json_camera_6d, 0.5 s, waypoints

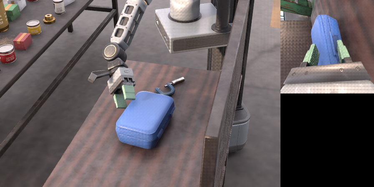R -50 24 1408, 22 87 -45, -48 50 73, 51. Camera 923, -4 -81 -59
{"arm": {"position": [-0.050, 0.024, 1.408], "rotation": [-0.850, -0.050, -0.524, -0.477, 0.497, 0.725], "gripper": 0.051}}

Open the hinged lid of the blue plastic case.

{"arm": {"position": [-0.039, 0.015, 1.395], "rotation": [-0.850, -0.051, -0.524, -0.477, 0.497, 0.725], "gripper": 0.051}}
